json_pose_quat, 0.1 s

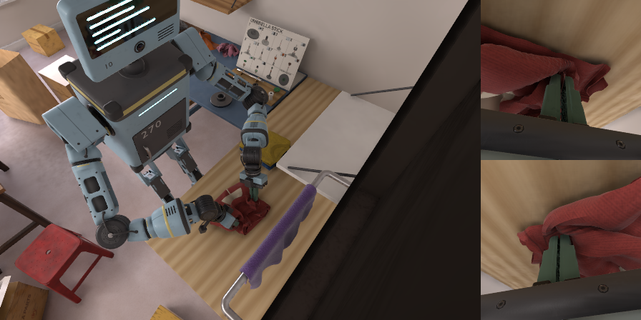R 492 -52 803, 30 35 -89, -96 9 -28, 1. L 487 87 811, 32 -34 -89, 95 15 28, 4. Base. Camera 813 -345 1854, -39 43 -81, 77 63 -4
{"right": {"position": [0.492, -0.052, 0.803], "rotation": [0.234, -0.675, 0.699, 0.023], "gripper": 0.001}, "left": {"position": [0.487, 0.087, 0.811], "rotation": [0.239, 0.652, 0.719, -0.020], "gripper": 0.004}, "base": [0.000, 0.000, 0.000]}

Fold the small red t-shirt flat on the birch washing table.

{"right": {"position": [0.496, -0.053, 0.802], "gripper": 0.000}, "left": {"position": [0.490, 0.086, 0.810], "gripper": 0.002}}
